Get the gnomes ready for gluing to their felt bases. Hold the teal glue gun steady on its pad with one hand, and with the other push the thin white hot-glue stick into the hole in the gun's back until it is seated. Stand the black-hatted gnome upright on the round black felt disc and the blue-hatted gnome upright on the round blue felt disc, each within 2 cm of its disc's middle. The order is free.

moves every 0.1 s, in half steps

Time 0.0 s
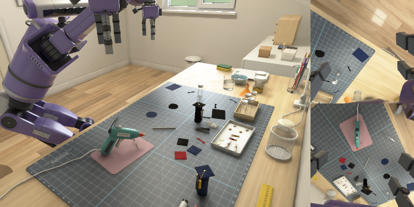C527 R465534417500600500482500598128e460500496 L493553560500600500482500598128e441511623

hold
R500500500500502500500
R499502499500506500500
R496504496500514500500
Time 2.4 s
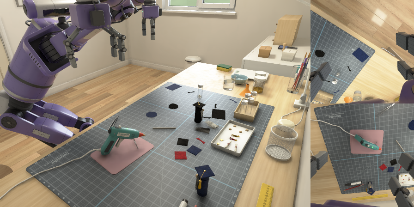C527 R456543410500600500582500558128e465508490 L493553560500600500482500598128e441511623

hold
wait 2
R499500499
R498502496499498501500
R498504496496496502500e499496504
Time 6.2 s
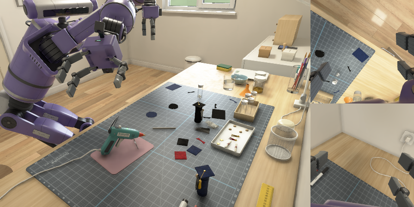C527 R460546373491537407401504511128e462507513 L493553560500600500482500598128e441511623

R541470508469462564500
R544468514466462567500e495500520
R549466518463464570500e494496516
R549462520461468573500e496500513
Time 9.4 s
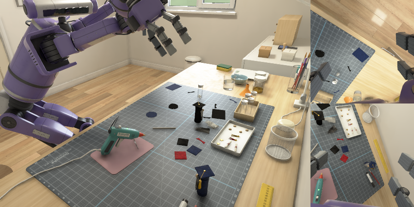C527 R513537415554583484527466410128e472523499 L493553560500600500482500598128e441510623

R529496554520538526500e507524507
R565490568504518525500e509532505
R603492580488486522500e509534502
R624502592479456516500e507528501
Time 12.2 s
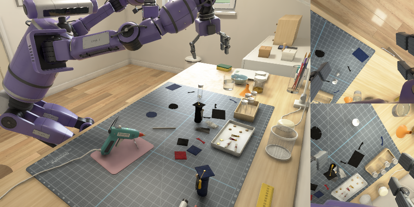C527 R562563496517598511598482507128e475538483 L493553560500600500482500598128e441511623

R482520499503496511500e496496483
R483522495503496511500e495498485
R484520491503494508500e498502482
R484518488502492507500e498502479
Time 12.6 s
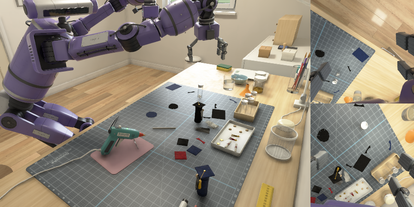C527 R558568495510599513599489510128e474538479 L493553560500600500482500598128e441511623

R486518482497490506500e493494475
R489516476497488503500e496496475
R492512471497486503500e495496476
R493510469497484500500e493492475
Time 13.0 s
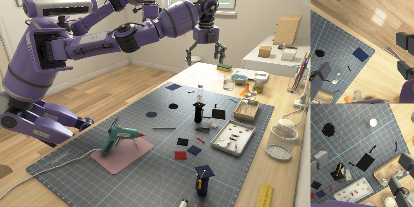C527 R555571491506599512598492520128e473537473 L493553560500600500482500598128e441510623

R493514464494482500500e490500472
R494508465496480499500e492492473 Le497492500
R493514461494480500500e489494474
R495510461494480497500e490494472
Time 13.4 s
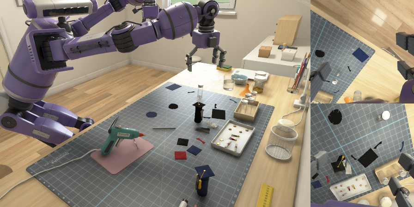C527 R554574482504600508594493534128e471536467 L493553560500600500482500598128e441510623

R494512462494480497500e489496474 Le497494500
R493514461494480500500e490494475 Le501504499
R491514462494480500500e489496476
R493512464494482500500e491498478
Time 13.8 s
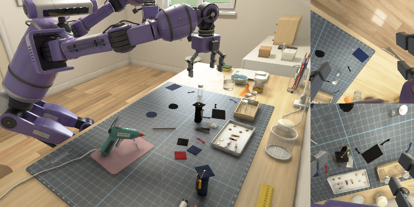C527 R552577474504600505587494549128e468535461 L493553560500600500482500598128e441511623

R491512465496484502500e489496479 Le499500501
R490514466497484500500e489494476
R490514469497486500500e489496476
R490516472497488503500e494500486
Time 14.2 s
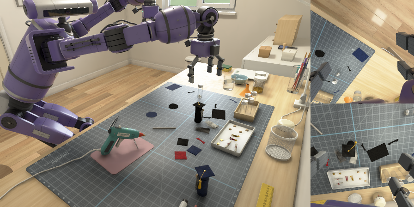C527 R550580466503600502580496559128e466534456 L493553560500600500482500598128e441511623

R492514473497488503500e494498489
R492512476499488501500e495496487
R492510479499490501500e492500488
R492510482499492501500e492498488
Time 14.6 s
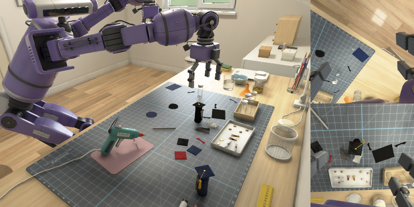C527 R548583461501600501575498566128e464534454 L493553560500600500482500598128e441510623

R492510485499494501500e494498489
R494506486499494501500e495496493
R494506489
R497504492500496500500
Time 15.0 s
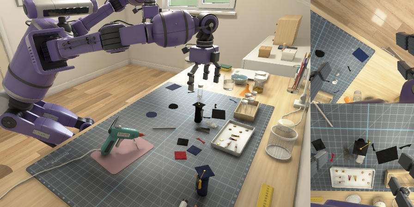C527 R547584458500600500572500570128e463533451 L493553560500600500482500598128e441510623

R497504494
R500502497
hold
hold
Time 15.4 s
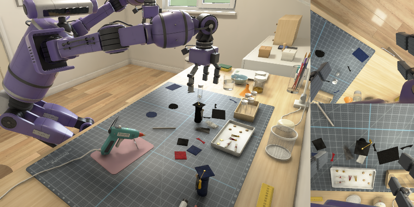C527 R547585457500600500571499570128e463534451 L493553560500600500482500598128e441510623

R500500500499500501460
R500502500499500501460
R500506503500500500460
R499512501
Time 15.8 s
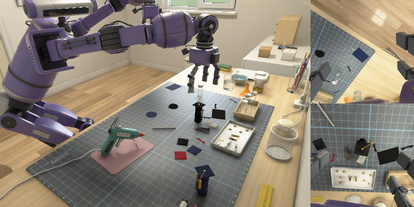C527 R547586457500600500571500570118e463534451 L493553560500600500482500598128e441510623

R499518499500500500460
R500520500500500500460
R500522500
R499522501
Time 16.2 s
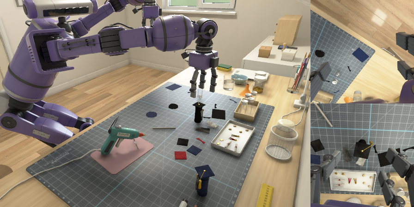C527 R546590457500600500571500571088e463536450 L493553560500600500482500598128e441510623

R499522501
R500522500
R499524499
R500530500
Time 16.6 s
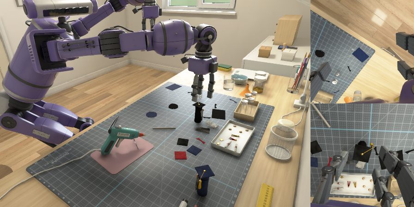C527 R546595457500600500571500571061e463538449 L493553560500600500482500598128e441510623

R500536500500502500495
R500538500
R500536500500500500500
R500526500e499502499
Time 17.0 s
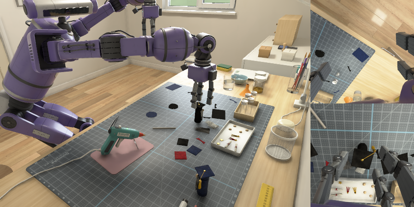C527 R546603457500600500571501570061e463541448 L493553560500600500482500598128e441510623

R500516500
hold
hold
R500500500500500500480
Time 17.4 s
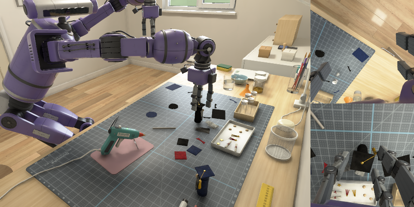C527 R546605457500600500571500570056e463541448 L493553560500600500482500598128e441511623

R500500500
hold
hold
hold
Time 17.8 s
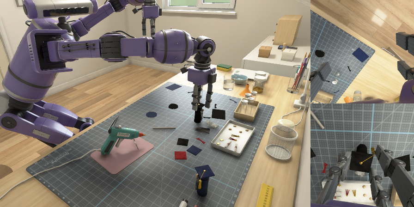C527 R546605457500600500571501570045e463541448 L493553560500600500482500598128e441511623

hold
R499490501
R496478504500498500500
R488468516500492500500
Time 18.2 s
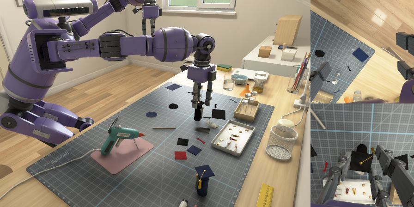C527 R546602458500600500570500571045e462540447 L493553560500600500482500598128e441511623

R477466534500484500500
R463470555500476500500
R451478572501470501500
R445486580501468501500
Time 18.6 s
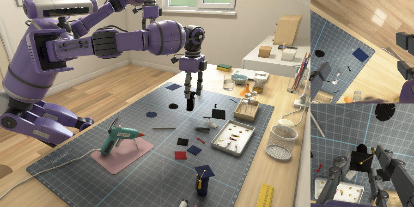C527 R537596471501600499555500583045e458536442 L493553560500600500482500598128e441511623

R444492582501466501500e487482488
R444496582501464501500
R447498579501466501500
R456506563501472501500
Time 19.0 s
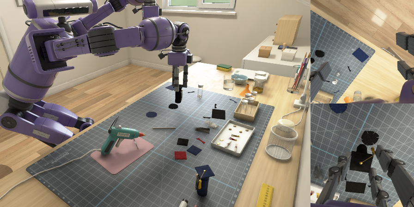C527 R525595489501600499532500595045e456533440 L493553560500600500482500598128e441510623

R468516547502480504500
R483520528503490503500
R493516513501496501500
R497508503500498500500
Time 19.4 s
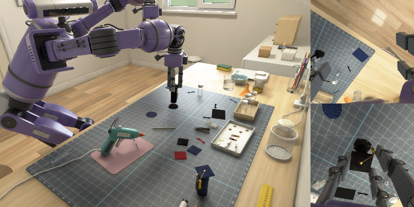C527 R521599494500600500525500597045e456534440 L493553560500600500482500598128e441510623

hold
hold
R500510500
R499518501
